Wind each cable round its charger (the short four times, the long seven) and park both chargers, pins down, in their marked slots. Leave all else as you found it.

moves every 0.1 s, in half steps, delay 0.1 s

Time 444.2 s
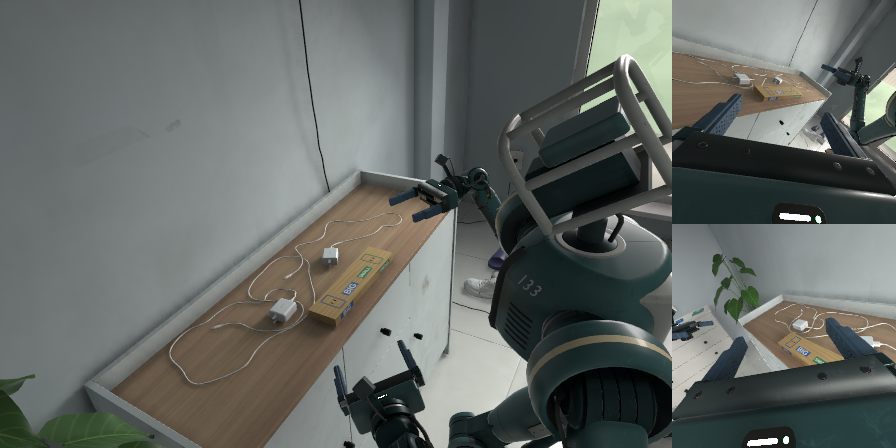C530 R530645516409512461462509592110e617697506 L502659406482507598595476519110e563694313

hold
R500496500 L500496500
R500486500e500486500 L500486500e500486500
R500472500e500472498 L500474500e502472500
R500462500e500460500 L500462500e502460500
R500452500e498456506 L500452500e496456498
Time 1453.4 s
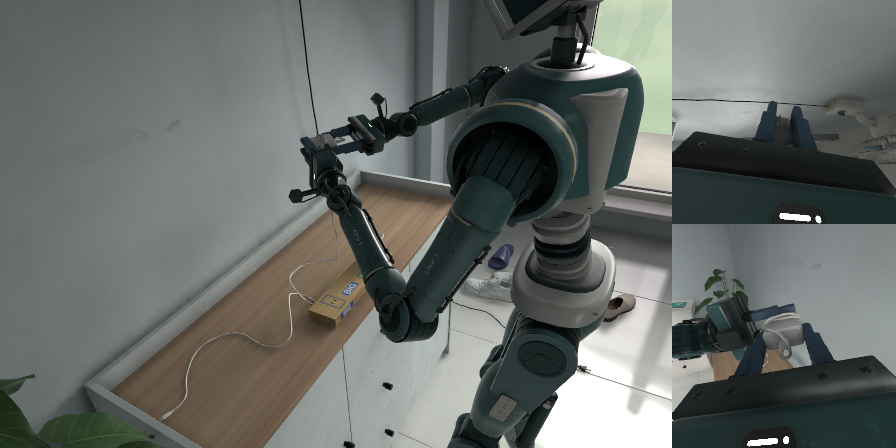C530 R487602529410500456458471586050e604590584 L474603528459470586513404473016e521643414

hold
hold
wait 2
R500500500498500502514 L500502498
R500500500498500502528 L498502496
R500498500500500500500
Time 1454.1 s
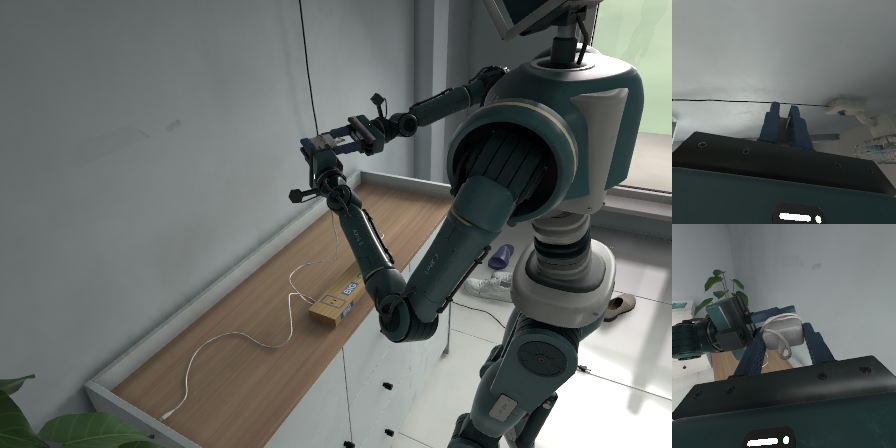C530 R487602529410500456458471586056e603590584 L474603528459471586513404474014e521643414

hold
hold
L500500500
L490500495
L479498489
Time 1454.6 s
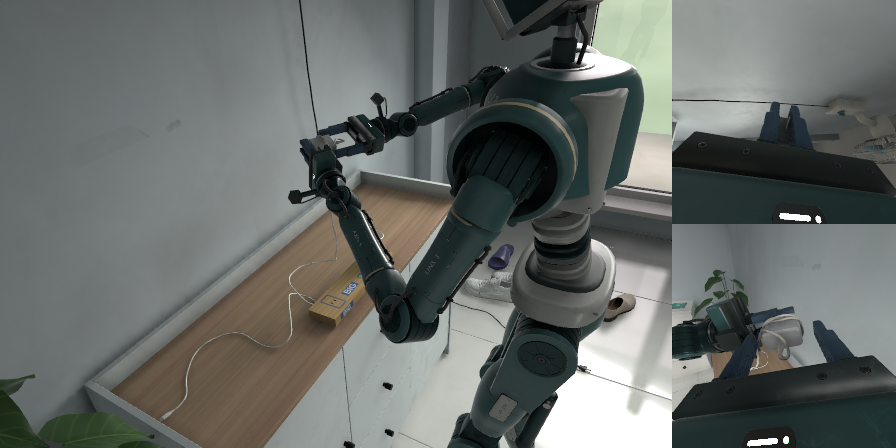C530 R487602529410500456458471586078e603590584 L474604528459470586513404473014e521643413

L473498487
L475500489
Re502510498 L484500493
Re506522496
L500498500
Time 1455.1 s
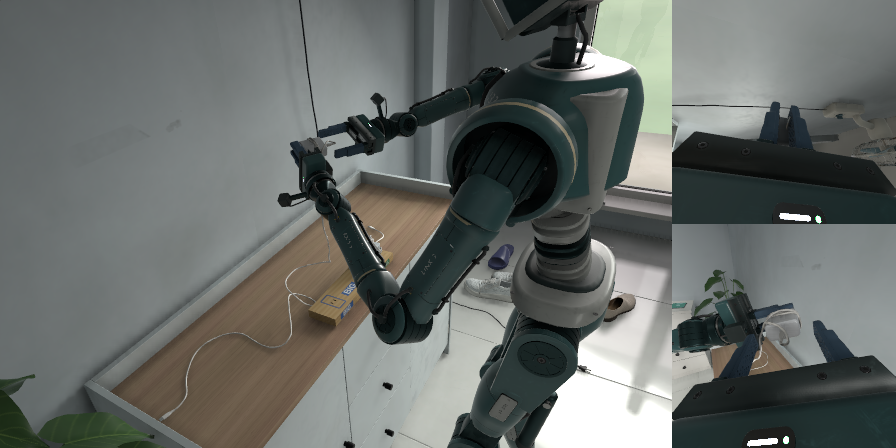C530 R487602529410500456458471586078e604593584 L468604525459470586513404473014e518641411

R500500500508500506500e506526494 L494498496
R500500498523500511500 L483498491
R500500496529502514500e509558481 L481500491
R500498498529502514500e511572473
R500500504529504510500e511560475
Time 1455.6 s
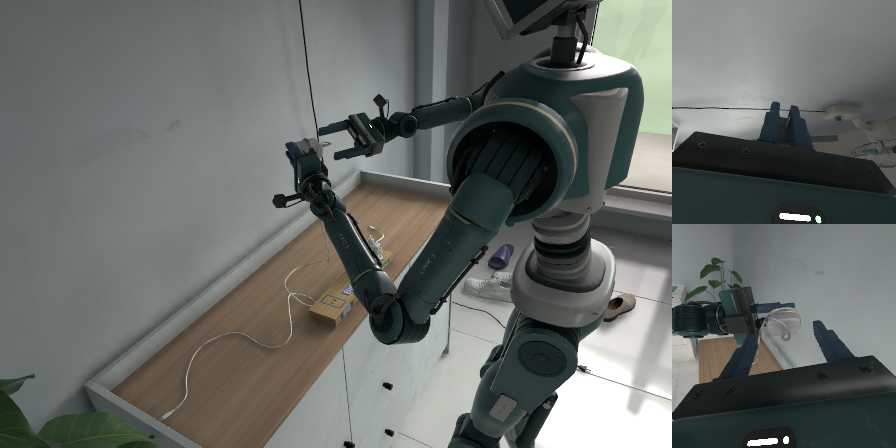C530 R486602529410500457461454580078e606601581 L465603524459471586513404473014e517640410

R500500502529504510500
R500500502529506512500
R500500500527504513500
R500498500545502519500
R500500500578500534500
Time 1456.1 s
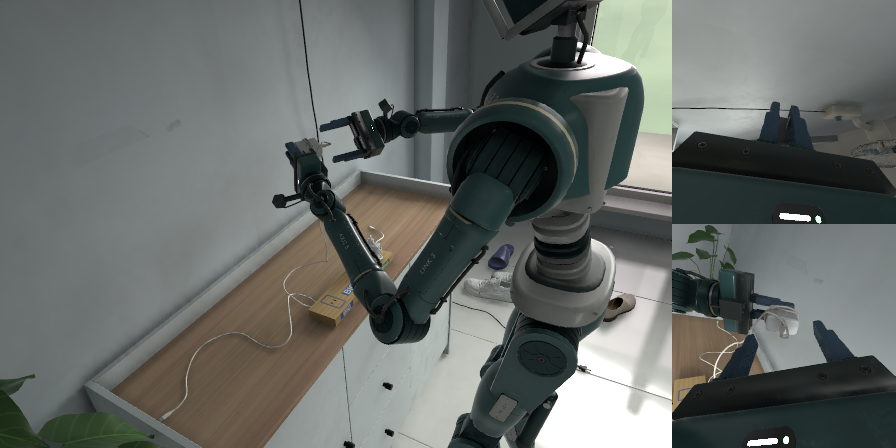C530 R487602529408502460471430565078e607612576 L465603524459470586513404473014e517640410

R500502500597498543500
R500500500603494546500
R500500500603492548500
R500500500603490552500
R502500498603492552500
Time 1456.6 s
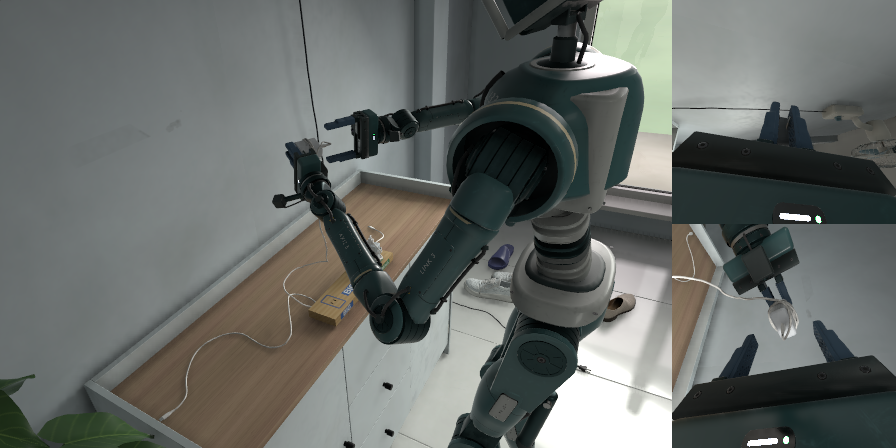C530 R486602529409500458509403479078e606603580 L465603524459470586513404473014e517640410

R502500500603496552500
R500502500601498552500
R500500500601498552500
R500500498603500552500
R500500500603502552500
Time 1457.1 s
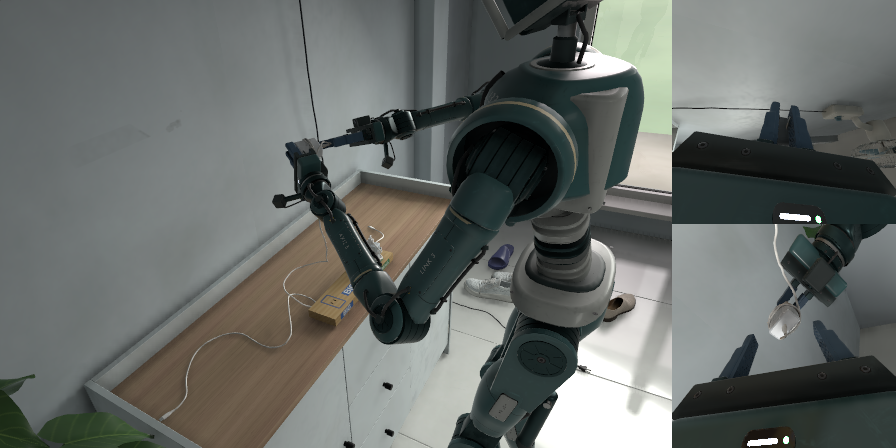C530 R487602529411499455545485412078e606600581 L465603524459471586513404473014e517640410

R500500500603500552500
R500498500603500552500
R500498500601500552500
R500500500601500552500
R500500500601500552500
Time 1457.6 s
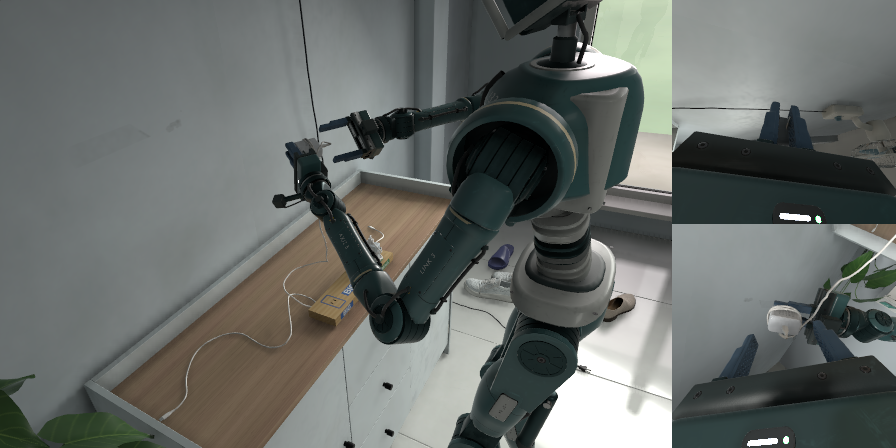C530 R487602529411499455530574440078e606601581 L465603524459471586513404473014e517640410

R500500500603502552500
R500500500603502554500
R500500500603500554500
R500500500603500552500
R500498500601500552500
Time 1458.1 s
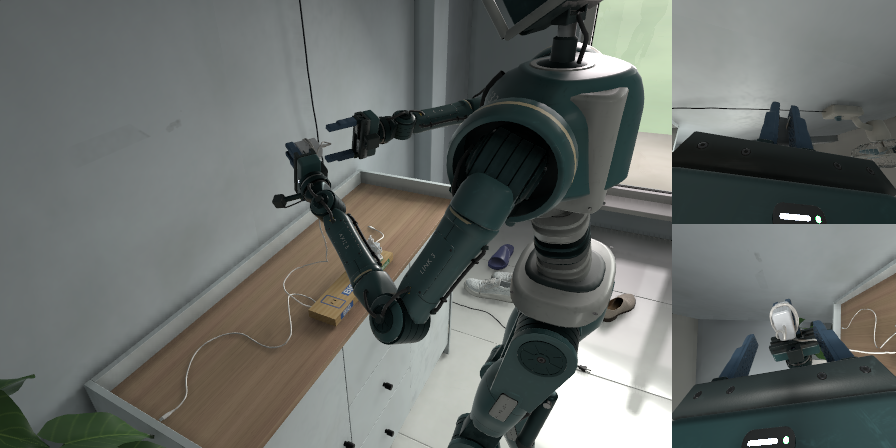C530 R487602529411499455483593532078e606603580 L465603524459471586513404473014e517640410

R502500498601500552500e503524490
R500502498601500552500
R500500500601500552500
R500500502601502552500
R500498500599504548500
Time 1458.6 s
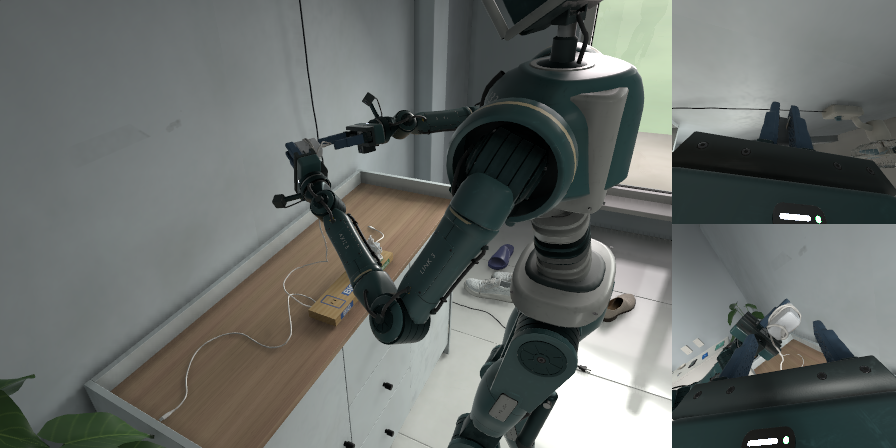C530 R487602529411499455455511589078e607610577 L465603524459471586513404473014e517640410

R500500498593506543500e500510494
R500500500590506541500
R500502502597506543500
R500498502603504544500
R500500500605502544500
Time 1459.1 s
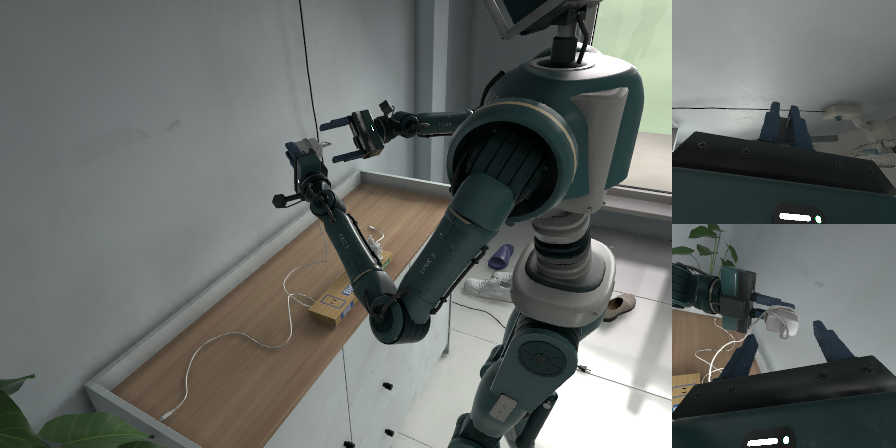C530 R487602529408501460474422557078e607612576 L465603524459471586513404473014e517640410

R500500500605498546500
R500500500603492548500
R500502500601490550500
R500500500603492552500
R502500498603494552500
